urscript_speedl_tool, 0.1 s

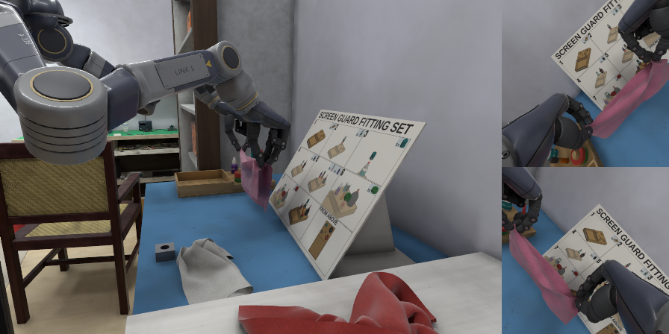R 38 147 702, 4 100 2, 86 -5 51, 0, tips 15 29 124, 23 43 123, 7 44 124, -10 43 56, -22 41 51. L -29 148 892, 5 100 0, -100 5 -4, 0, tips 16 -41 123, 24 -56 125, 6 -54 124, -10 -43 56, -22 -42 51. Base. Camera 310, 0 23 97, 100 0 0

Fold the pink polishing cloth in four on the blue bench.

speedl(in_tool([-0.006, 0.010, 0.004, 0.03, 0.01, 0.04]), a=5) # right
rq_move(255) # right
set_thumb([0.000, 0.000, 0.000]) # right
set_index([0.000, 0.000, 0.000]) # right
set_middle([0.000, 0.000, 0.000]) # right
set_ring([0.000, 0.000, 0.000]) # right
set_little([0.000, 0.000, 0.000]) # right
speedl(in_tool([-0.004, -0.011, 0.003, 0.00, 0.00, 0.00]), a=5) # left
rq_move(255) # left
set_thumb([0.000, 0.000, 0.000]) # left
set_index([0.000, 0.000, 0.000]) # left
set_middle([0.000, 0.000, 0.000]) # left
set_ring([0.000, 0.000, 0.000]) # left
set_little([0.000, 0.000, 0.000]) # left
set_base([0.000, 0.000, 0.00])
